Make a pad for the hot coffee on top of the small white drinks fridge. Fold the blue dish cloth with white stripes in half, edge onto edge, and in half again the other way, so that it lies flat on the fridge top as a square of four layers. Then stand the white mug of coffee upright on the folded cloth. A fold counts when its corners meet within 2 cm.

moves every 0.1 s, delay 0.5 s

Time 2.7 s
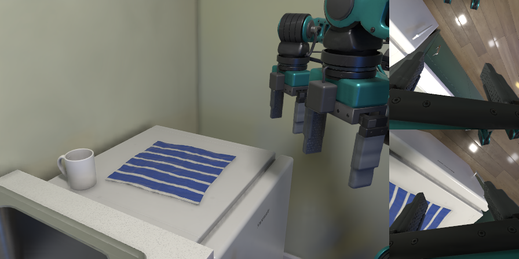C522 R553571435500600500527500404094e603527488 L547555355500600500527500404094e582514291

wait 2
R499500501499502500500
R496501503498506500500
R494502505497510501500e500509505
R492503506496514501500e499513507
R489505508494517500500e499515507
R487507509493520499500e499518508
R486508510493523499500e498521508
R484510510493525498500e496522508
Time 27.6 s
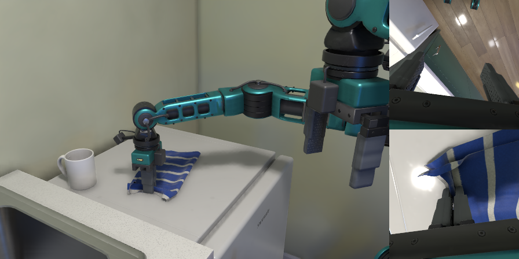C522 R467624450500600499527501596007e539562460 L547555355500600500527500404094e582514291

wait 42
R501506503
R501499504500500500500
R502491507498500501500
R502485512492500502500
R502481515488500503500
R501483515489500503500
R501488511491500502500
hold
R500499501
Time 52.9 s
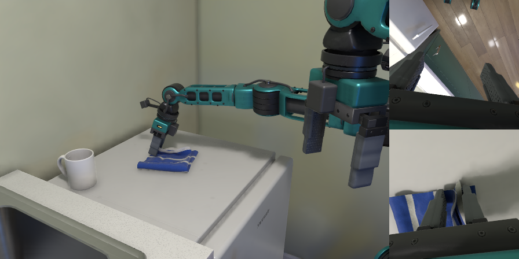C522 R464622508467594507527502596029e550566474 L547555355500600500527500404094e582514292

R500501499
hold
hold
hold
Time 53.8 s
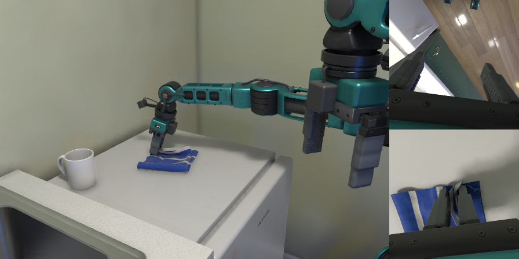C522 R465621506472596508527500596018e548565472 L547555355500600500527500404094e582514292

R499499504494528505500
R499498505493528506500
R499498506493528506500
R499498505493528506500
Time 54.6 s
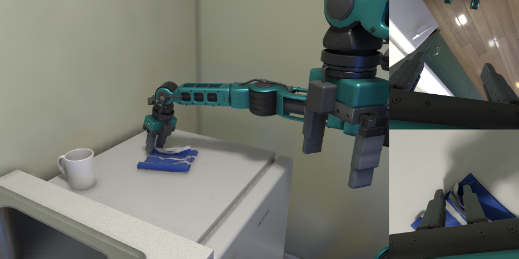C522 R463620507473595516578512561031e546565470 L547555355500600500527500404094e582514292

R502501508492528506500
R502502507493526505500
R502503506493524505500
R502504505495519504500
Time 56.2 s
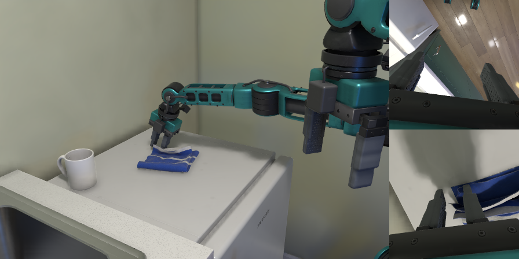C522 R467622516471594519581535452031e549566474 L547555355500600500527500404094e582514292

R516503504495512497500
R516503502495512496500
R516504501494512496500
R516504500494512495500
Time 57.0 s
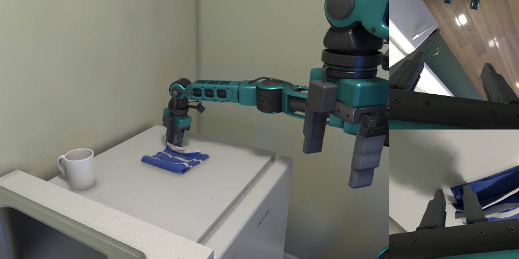C522 R480623519485598512561519423031e553565477 L547555355500600500527500404094e582514292

hold
R500502500
hold
R500502500500500500500
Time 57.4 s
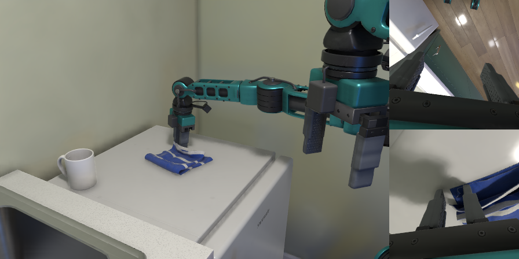C522 R486623519492599506548509413031e553565478 L547555355500600500527500404094e582514292

R499500501
R499499503501499501500
R497498504502499502500
R497498505502500502500
R497498505502500502500
R498497505502500502500
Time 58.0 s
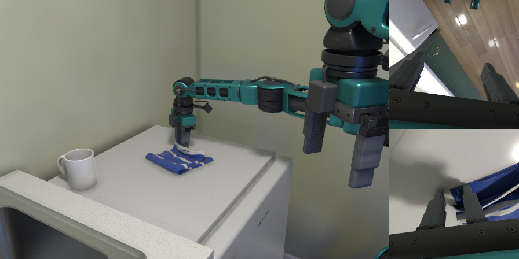C522 R487623519493600506547508412031e554565478 L547555355500600500527500404094e582514292

R498497505501500502500
R498499505501500502500
hold
hold
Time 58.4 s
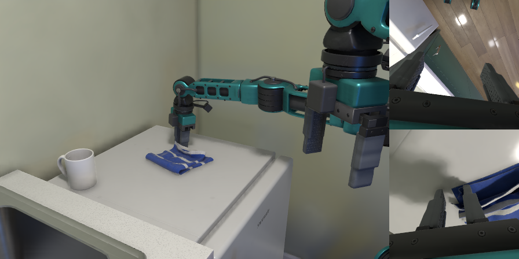C522 R486623521491599508547511412031e554565478 L547555355500600500527500404094e582514292

hold
R499501502501500501500
R498502504502500502500
R498503504
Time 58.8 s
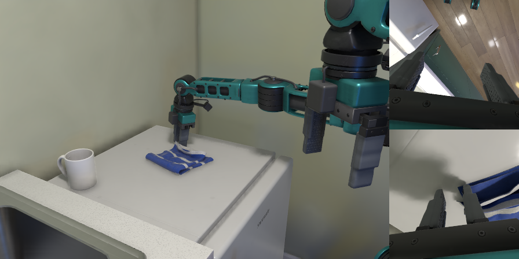C522 R485622523488599510546514413031e554565478 L547555355500600500527500404094e582514292

R498503503501500502500
R498503501
R500501502
R500493500
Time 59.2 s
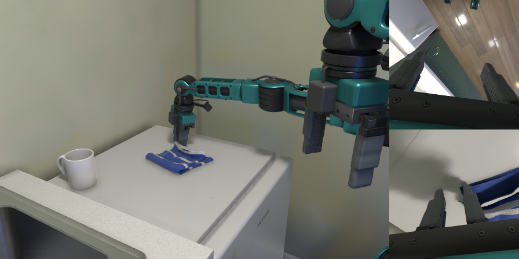C522 R485622523487598511546516413031e554565479 L547555355500600500527500404094e582514292

R500484499500499499507
R501476495500498498500
R502474489499497497517
R504483485498496497500
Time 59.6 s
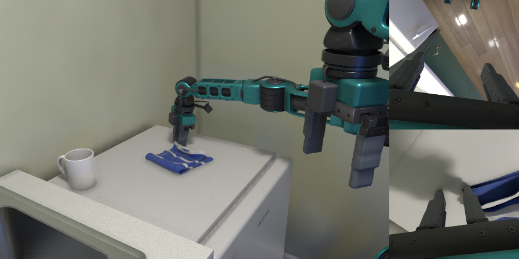C522 R484623524484598513546518413031e555565479 L547555355500600500527500404094e582514292

R505494482498495496515
R505499480498494496500
R504499479497493496515
R505499480497493496500
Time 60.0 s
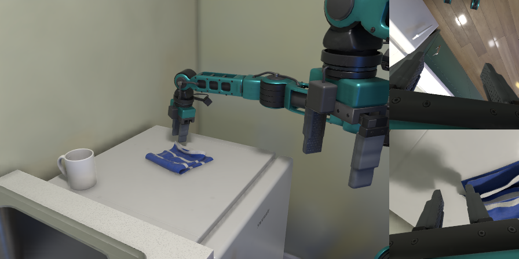C522 R484615523486598512548517414042e555563480 L547555355500600500527500404094e582514292

R505500479497494496514
R505500480497494496500
R505499481497494496511
R504499482497494496500
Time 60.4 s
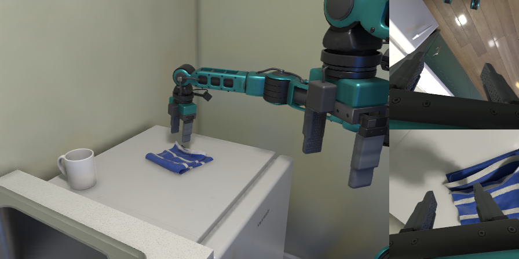C522 R486612515491599508556512418066e559561482 L547555355500600500527500404094e582514292

R503500484498495497500
R502500490499497498500
hold
hold
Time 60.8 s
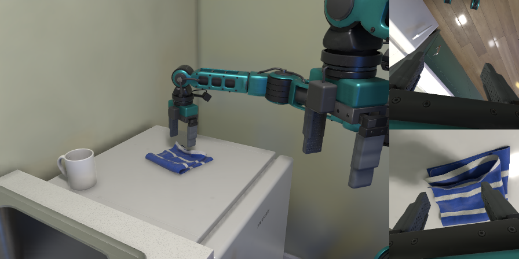C522 R488611505497600502565504424093e561561484 L547555355500600500527500404094e582514292

hold
R500501501500492500497
R501501502500483500491
R502502503500475500500
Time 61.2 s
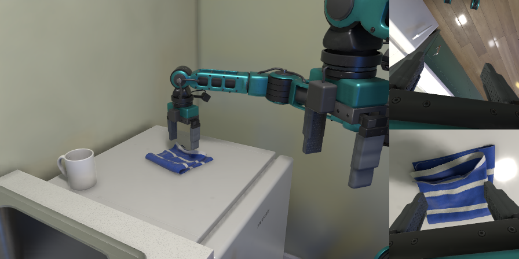C522 R489611500500600500569500427094e561561484 L547555355500600500527500404094e582514292

R502502504500468500489
R502502505500465500500
R503502505500464500494
R503502505500464500500
R503502504500464500493
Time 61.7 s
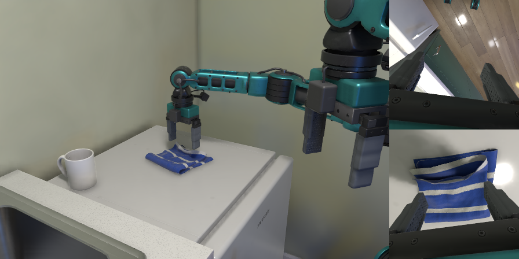C522 R489611501500600500577500436089e561561484 L547555355500600500527500404094e582514292

R503502504500464500500
R503502505500463500494e502498501
R503502505500464500500e502496501
R502504504500466500497e502498501
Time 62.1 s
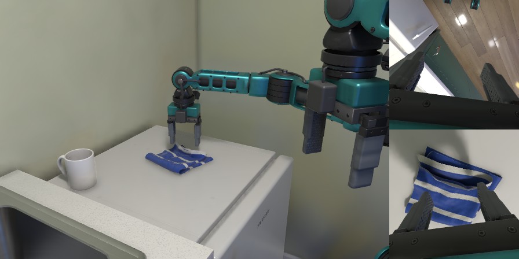C522 R490612503500600500598500482072e562562484 L547555355500600500527500404094e582514292

R501512502500476500500e501505502
R501521501500488500494e501505500
R500522500500495500500e500505501
R499516499500499500488
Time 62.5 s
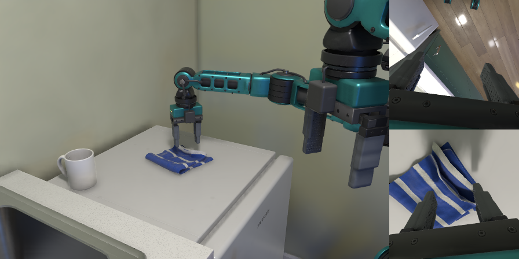C522 R492613505500600500593500537059e563562485 L547555355500600500527500404094e582514292

R499509498500500500500
R498502499500500500485
R498497499
R499494499500500500490
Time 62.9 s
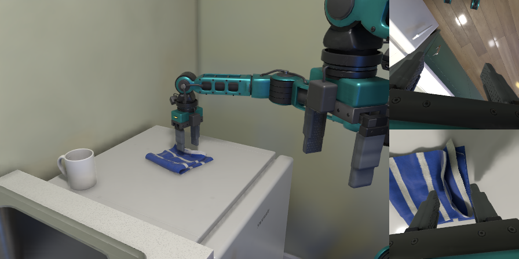C522 R493619506500600500574500568050e563562485 L547555355500600500527500404094e582514292

R499495499500500500490
R499497499500500500490
R499498499500500500492
hold
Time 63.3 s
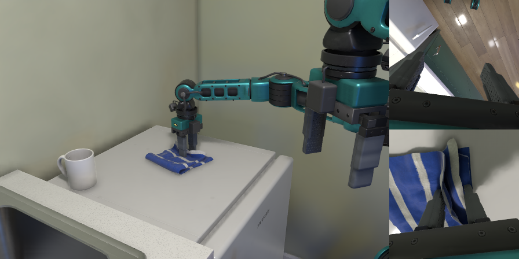C522 R492623505500600500573500569029e563564485 L547555355500600500527500404094e582514291

R500500500500500500495
hold
hold
R500498500
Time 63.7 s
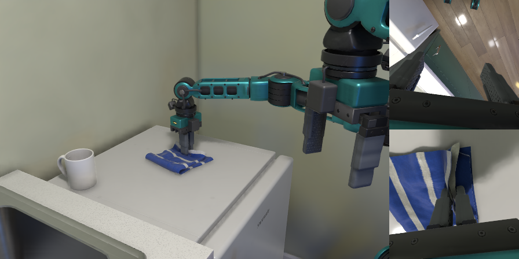C522 R492621505500600500573500569008e562563485 L547555355500600500527500404094e582514291

R501489499
R502481499
R507484501
R511492502
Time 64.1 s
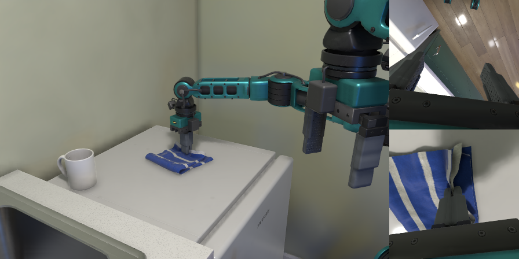C522 R491621505500600500573500569003e562563485 L547555355500600500527500404094e582514291

R509497502
hold
hold
hold
